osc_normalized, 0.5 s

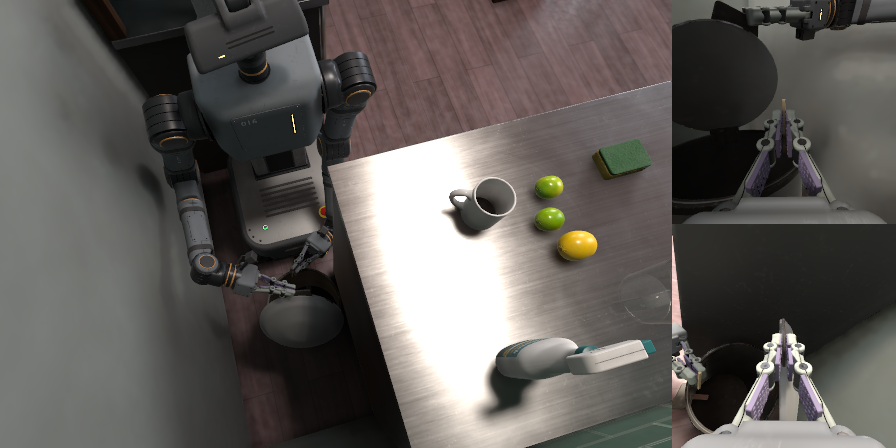R 458 -66 585, 43 84 -34, 83 -22 52, 5. L 365 -36 410, 58 -74 35, -80 -60 4, 3. Camera 664 8 1723, -30 9 -95, 27 96 0

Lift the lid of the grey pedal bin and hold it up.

[0.046, -0.010, 0.024, 0.013, 0.040, 0.009, 0.99, 0.029, -0.025, -0.094, -0.003, 0.001, 0.014, 1.00]
